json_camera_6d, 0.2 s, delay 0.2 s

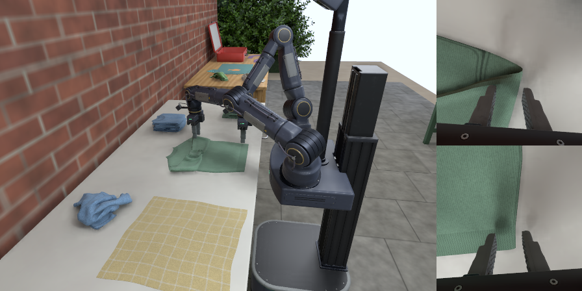R 126 -34 1421, 3 89 46, 18 -46 87, 33. L -114 -60 1493, 3 89 46, 33 -44 83, 34. Base. Camera 1457, -3 -89 -46
{"right": {"position": [0.126, -0.034, 1.421], "rotation": [-0.984, -0.054, 0.170, 0.176, -0.456, 0.873], "gripper": 0.033}, "left": {"position": [-0.114, -0.060, 1.493], "rotation": [-0.943, -0.130, 0.306, 0.331, -0.442, 0.834], "gripper": 0.034}, "base": [0.000, 0.000, 0.000]}

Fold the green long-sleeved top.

{"right": {"position": [0.127, -0.027, 1.427], "rotation": [-0.984, -0.054, 0.171, 0.177, -0.455, 0.873], "gripper": 0.025}, "left": {"position": [-0.115, -0.051, 1.501], "rotation": [-0.938, -0.135, 0.319, 0.345, -0.439, 0.830], "gripper": 0.034}, "base": [0.000, 0.000, 0.000]}
